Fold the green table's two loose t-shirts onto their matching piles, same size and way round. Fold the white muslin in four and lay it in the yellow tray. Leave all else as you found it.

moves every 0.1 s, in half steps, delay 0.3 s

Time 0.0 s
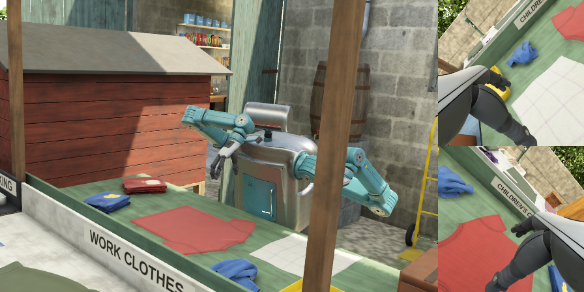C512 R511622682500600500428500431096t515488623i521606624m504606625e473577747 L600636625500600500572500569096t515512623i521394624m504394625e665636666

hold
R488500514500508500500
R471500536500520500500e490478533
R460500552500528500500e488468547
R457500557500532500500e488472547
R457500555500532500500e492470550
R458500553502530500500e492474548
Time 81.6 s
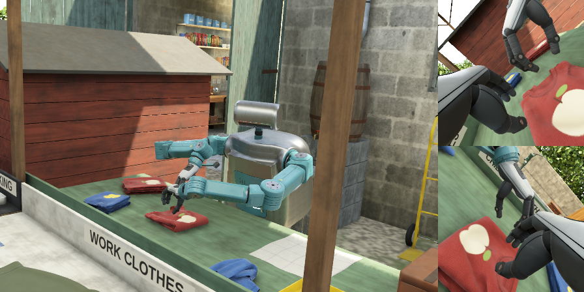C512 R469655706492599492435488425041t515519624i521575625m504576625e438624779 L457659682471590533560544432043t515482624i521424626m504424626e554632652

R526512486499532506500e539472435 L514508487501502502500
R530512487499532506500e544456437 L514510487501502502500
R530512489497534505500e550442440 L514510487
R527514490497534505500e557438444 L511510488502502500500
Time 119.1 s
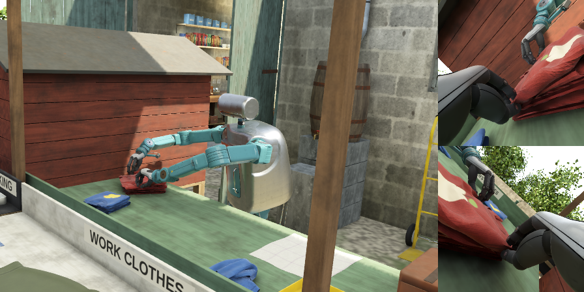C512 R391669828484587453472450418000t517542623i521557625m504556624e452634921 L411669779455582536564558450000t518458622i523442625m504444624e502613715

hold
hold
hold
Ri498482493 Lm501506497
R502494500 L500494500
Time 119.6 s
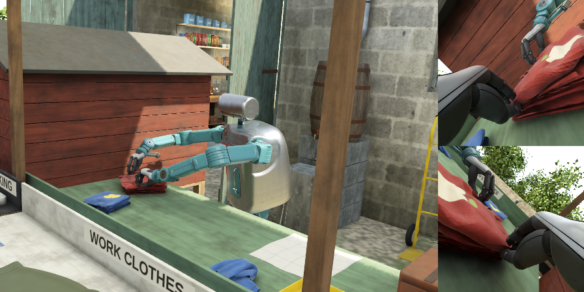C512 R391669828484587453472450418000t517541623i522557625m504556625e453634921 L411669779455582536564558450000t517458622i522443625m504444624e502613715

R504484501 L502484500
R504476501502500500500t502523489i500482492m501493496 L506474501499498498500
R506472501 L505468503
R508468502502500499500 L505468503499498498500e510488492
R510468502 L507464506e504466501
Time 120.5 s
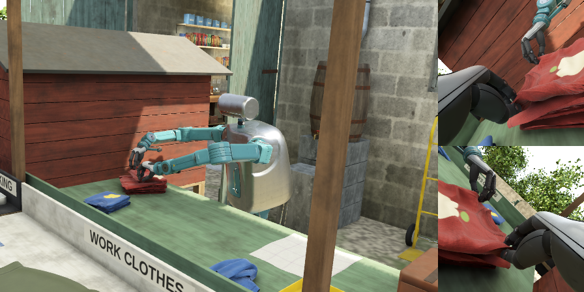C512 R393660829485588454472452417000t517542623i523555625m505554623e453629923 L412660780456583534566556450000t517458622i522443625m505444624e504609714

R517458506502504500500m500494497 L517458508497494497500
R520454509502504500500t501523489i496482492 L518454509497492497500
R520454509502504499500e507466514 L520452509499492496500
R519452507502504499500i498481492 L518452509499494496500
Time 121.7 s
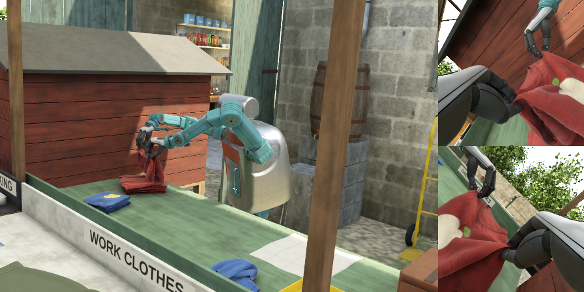C512 R401631832484590459466456417000t515542623i517557626m503552623e456613930 L421631783456587525576550458000t517458622i522443625m505444624e514568730

R502454500498504501500 L500454500500492500500t501479490
R502454500498504501500 L500454500500492500500
R498456500498506500500 L498454500500494500500
R492452498498506500500 L494452499500494502500
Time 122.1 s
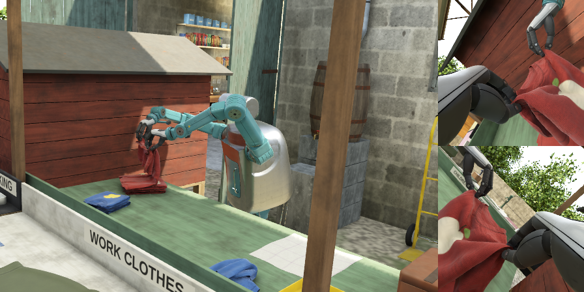C512 R401621832481589458464454419000t515542623i517557626m503552624e456609929 L421621783455587522578550462000t517458622i522443625m505444624e518561734

R489452495498506501500 L489450495501492502500
R483450492498506501500 L483450492501492502500
R478452490498506501500 L478452490500494502500
R474450489498506501500 L474452489500494502500
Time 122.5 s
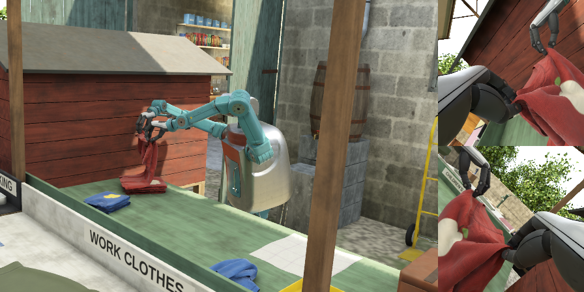C512 R400611832479588457461453421000t515542623i517557626m503552624e456606928 L420611783453586520579551466000t517458622i522443625m505444624e522556738

R474452489500506502500 L474452489501492502500e495502503
R474450489498506501500e491470471 L476452490501492502500e494506499
R476452490497506503500 L474452487501492502500
R476452490497506503500 L474450489501494504500
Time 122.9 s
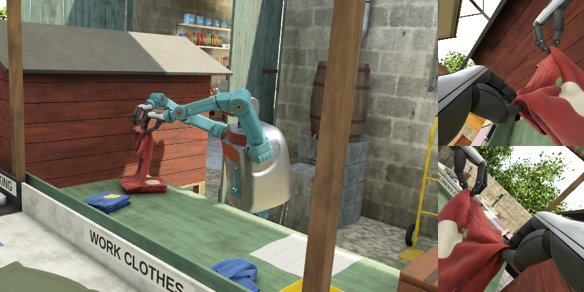C512 R395600830477587457458451424000t515542623i517557626m503552624e453601923 L415600781451585518580552470000t517458622i522443625m505444624e523555741

R474452489495506503500 L475450492501494504500e487508495
R474452489495506505500 L474452489501492504500e482514491
R474452489495506505500 L472452487501492504500
R474454489495508503500 L474454487501492504500
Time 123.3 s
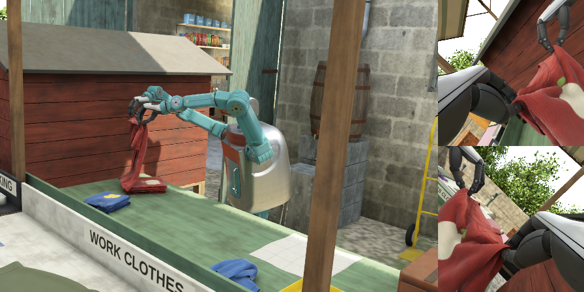C512 R390590827474586456456449426000t515542623i517557626m503552624e451596916 L409590779448584516580554475000t517458622i522443625m505444624e521556740

R477456492495508503500 L478456490501494504500e480512499
R481456493495506505500 L481456493501494504500e480514497
R485460494495506505500 L485462492501492504500e481510502
R489464495495506503500 L489464495501492504500e486506505
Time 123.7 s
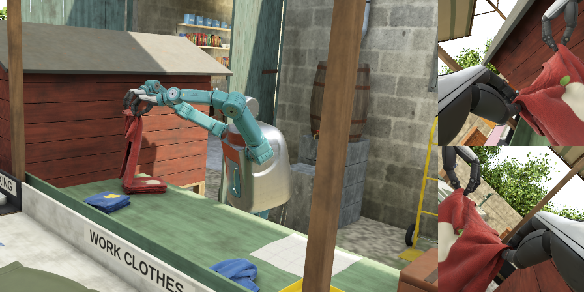C512 R384579825470584454453445431000t515542623i517557626m503552624e450591909 L403579776445583514580556480000t517458622i522443625m505444624e517559739

R490466498495504503500 L491466496501494504500e488506505
R493468496497504503500 L492468498501494504500e489506503
R493472496497506503500 L492472498501494506500e491504504
R496472499495506503500 L496472499501494506500
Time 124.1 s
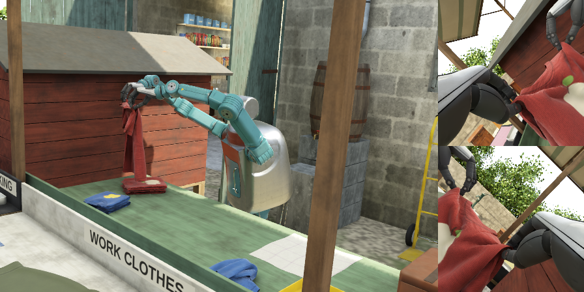C512 R381571824466581453452441435000t515542623i517557626m503552624e450587904 L400571775442581511580559485000t517458622i522443625m505444624e513561739

R498480501 L498480500
L500488500500498502500
hold
R500500498
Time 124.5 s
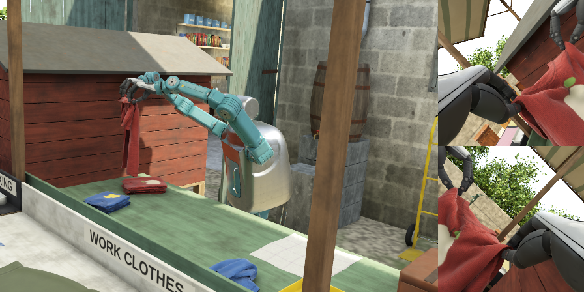C512 R379565823462579452451439438000t515542623i517557626m503552624e450584901 L399565775439579509578562488000t517458622i522443625m505444624e512562740

hold
hold
hold
hold
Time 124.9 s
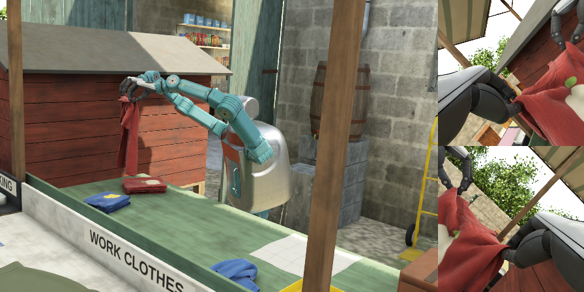C512 R379564823462579452451439438000t515542623i517557626m503552624e450584901 L399564775439578509578562488000t517458622i522443625m505444624e512562741

hold
hold
hold
hold
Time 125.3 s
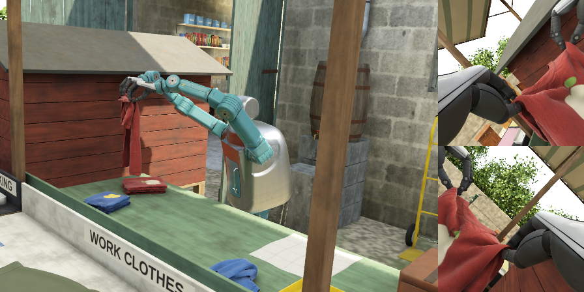C512 R379564823462579452451439438000t515542623i517557626m503552624e450584900 L399564775439578509578562488000t517458622i522443625m505444624e512562741

hold
hold
hold
hold
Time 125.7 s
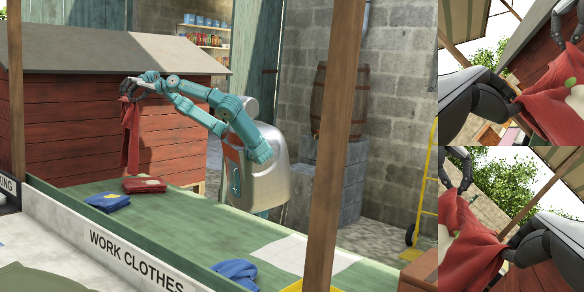C512 R379564823462579452451439438000t515542623i517557626m503552624e450584901 L399564775439578509578562488000t517458622i522443625m505444624e512562741

R507494498500502502500 L506496493
R513490497498504501500 L512492484e507506481
R516488496498506501500 L515488481e508508475
R516488496 L515490481501500502500e508506477
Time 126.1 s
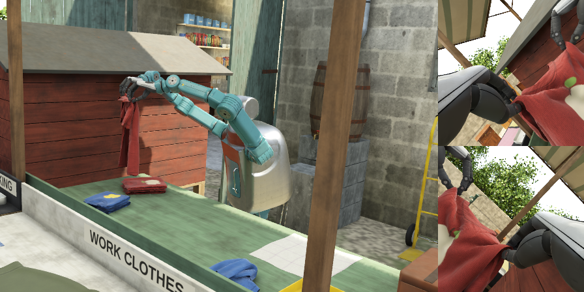C512 R379564823462579452451439438000t515542623i517557626m503552624e450584901 L399564775439578509578562488000t517458622i522443625m505444624e512562741

R516488496500504500500 L515488483501502502500e511504480
R514490495498506500500 L515488483
R516488494498506501500 L515488483500500502500
R516488496 L515490481500500502500
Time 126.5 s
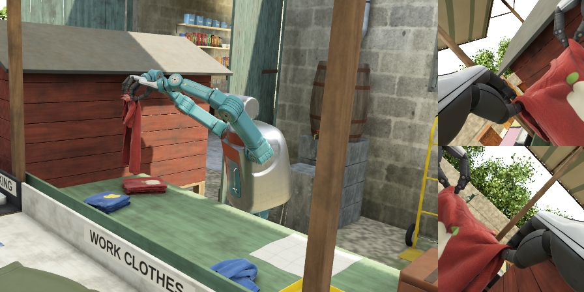C512 R383561822460578452450437440000t515542623i517557626m503552624e452582902 L402562771438578510577563489000t517458622i522443625m505444624e514563737

R516488496500504502500 L515488481
R514490495498504501500 L513488483500502502500
R509494498 L509492490
R504498501500502500500 L503498497500500500500
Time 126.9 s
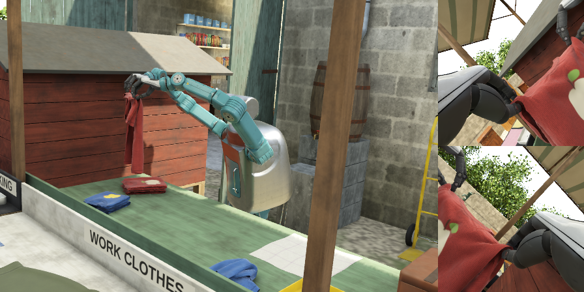C512 R386559821457577453448436443000t515542623i517557626m503552624e453581903 L405559767437577510576564488000t517458622i522443625m505444624e516563733

hold
L500500498
hold
hold
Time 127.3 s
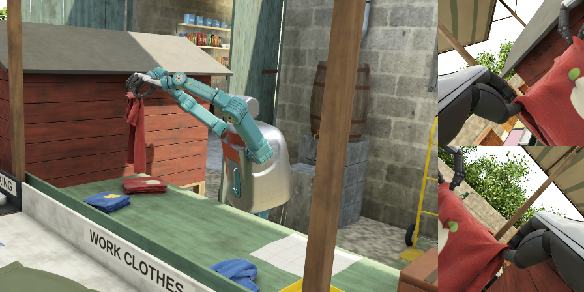C512 R387558820456577453448436444000t515542623i517557626m503552624e454580904 L406558765436577510575564487000t517458622i522443625m505444624e518564731

B500501501
B502507507
B505517519
B509530532
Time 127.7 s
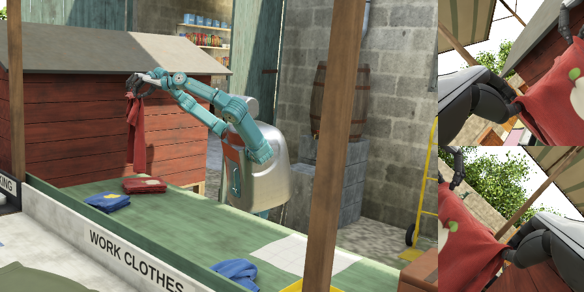C512 R388558820456577453448436444000t515542623i517557626m503552624e454580904 L406558765437577510576564487000t517458622i522443625m505444624e518564731

R500500492 B512542543
B514550552
B514555559
B515559562
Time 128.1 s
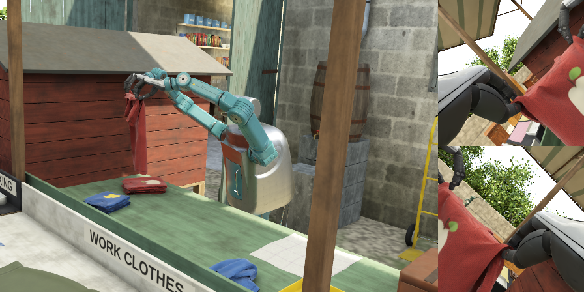C512 R389558798460576450452436441000t515542623i517557626m503552624e450580891 L412558745436577506576564493000t517458622i522443625m505444624e524564721

B515559562
B514556559
B513550553
B511541544
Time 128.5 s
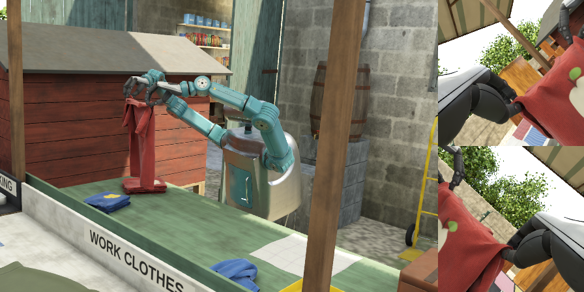C512 R402558741469577443463436433000t515542623i517557626m503552624e445580845 L434558692436577494576564507000t517458622i522443625m505444624e547564691

B508531533
B505519521
B502507508
hold
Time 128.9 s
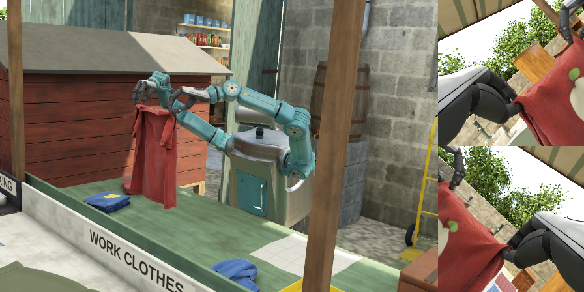C512 R421558695478577440474436428000t515542623i517557626m503552624e447580802 L461558652437576484574564519000t516458622i522443625m505444624e574564667

hold
hold
hold
hold
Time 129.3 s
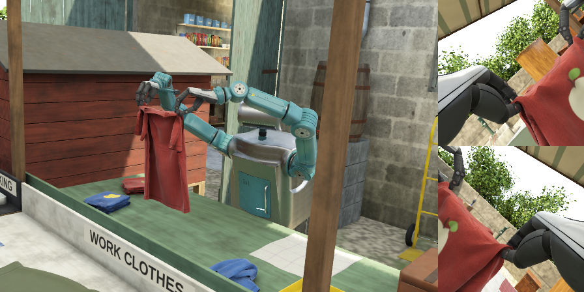C512 R424558689480577439476436427000t515542623i517557626m503552624e449580793 L465558647438577483574564520000t516458622i522443625m505444624e580564663

hold
R500500500 L500500500
hold
hold
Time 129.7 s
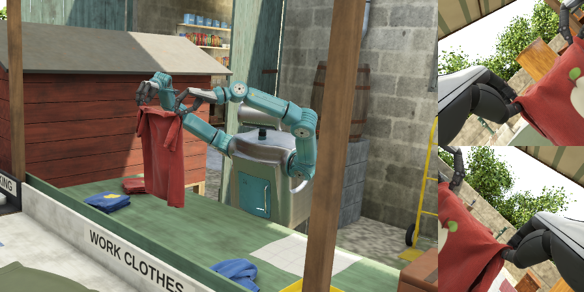C512 R424558689480577439476436427000t515542623i517557626m503552624e449580793 L465558647438577483574564520000t516458622i522443625m505444624e580564663

hold
hold
hold
hold
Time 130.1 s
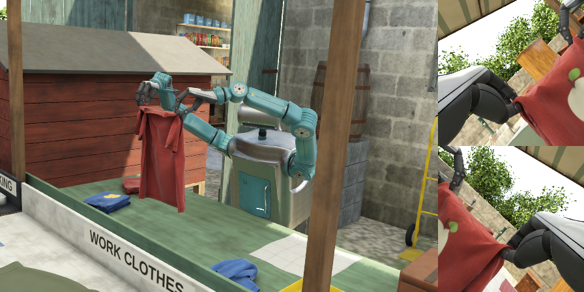C512 R425558689480577439476436427000t515542623i517557626m503552624e449580793 L465558647438577483574564520000t516458622i522443625m505444624e580564663

hold
hold
hold
hold
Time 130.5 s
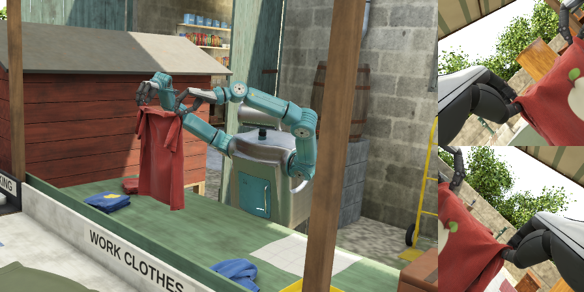C512 R425558689480577439476436427000t515542623i517557626m503552624e449580793 L465558647438577483574564520000t516458622i522443625m505444624e580564663

hold
hold
hold
hold
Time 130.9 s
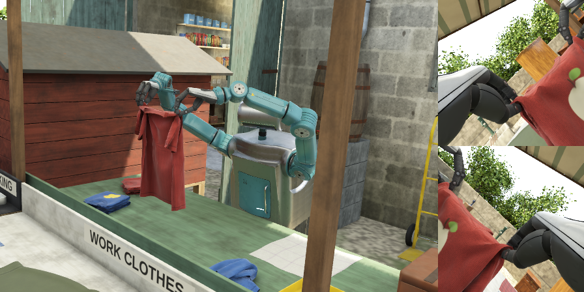C512 R425558689480577439476436427000t515542623i517557626m503552624e449580793 L465558647438577483574564520000t516458622i522443625m505444624e580564663

hold
hold
hold
hold
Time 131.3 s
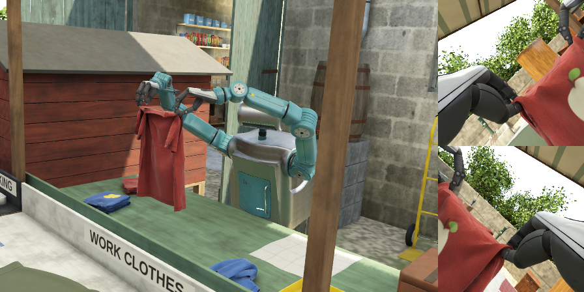C512 R424558689480577439476436427000t515542623i517557626m503552624e449580793 L465558647438577483574564520000t516458622i522443625m505444624e580564663

hold
hold
hold
hold
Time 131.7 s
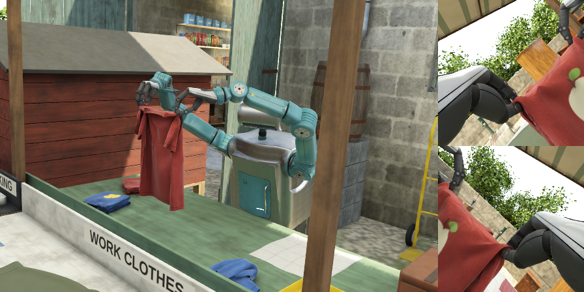C512 R424558689480577439476436427000t515542623i517557626m503552624e449580793 L465558647438577483574564520000t516458622i522443625m505444624e580564663

hold
hold
hold
hold
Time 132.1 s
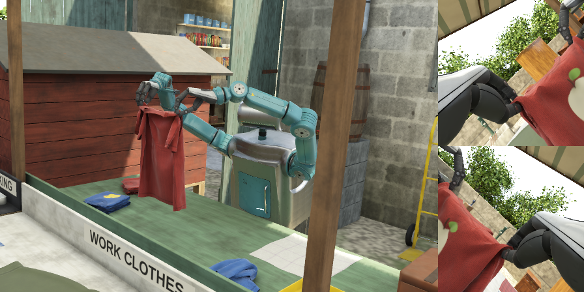C512 R424558689480577439476436427000t515542623i517557626m503552624e449580793 L465558647438577483574564520000t516458622i522443625m505444624e580564663

hold
hold
hold
hold
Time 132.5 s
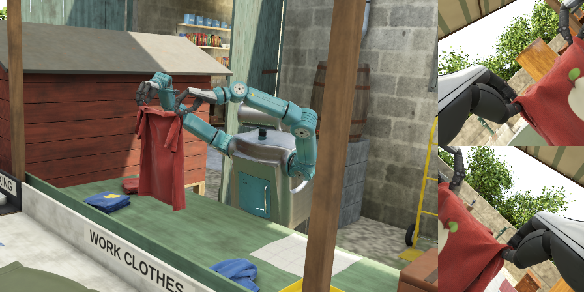C512 R425558689480577439476436427000t515542623i517557626m503552624e449580793 L465558647438577483574564520000t516458622i522443625m505444624e580564663

hold
hold
hold
hold
